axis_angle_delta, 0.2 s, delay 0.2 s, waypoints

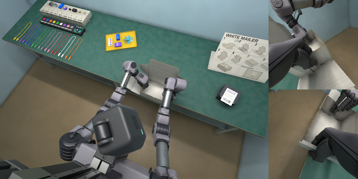R 553 -122 25, -21 -36 -91, 7 92 -38, 8, tips 17 34 121, 21 55 125, 5 58 126, -12 44 57, -28 40 52. L 578 96 44, -16 -19 -97, 7 98 -20, 0, tips 15 -38 124, 21 -51 126, 5 -52 126, -12 -42 58, -28 -40 50. Base. Camera 170 -109 1109, 31 23 -92, 39 -92 -10

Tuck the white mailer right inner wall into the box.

right position: -0.6 -0.1 -1.0; rotation: -0.94 0.33 -0.13 9.5; gripper: 0.0; thumb: 0.2 2.8 -1.1; index: -0.1 -1.7 -0.8; middle: 0.0 -2.0 -1.1; ring: 0.0 -0.1 0.0; little: 0.0 -0.1 0.0
left position: -0.4 0.1 -0.6; rotation: -0.07 1.00 0.02 1.5; thumb: 0.3 -0.8 -0.2; index: 0.0 0.3 -0.1; middle: 0.0 0.7 -0.4; ring: 0.0 0.0 0.0; little: 0.0 0.1 0.2
base: 0.0 0.0 0.0
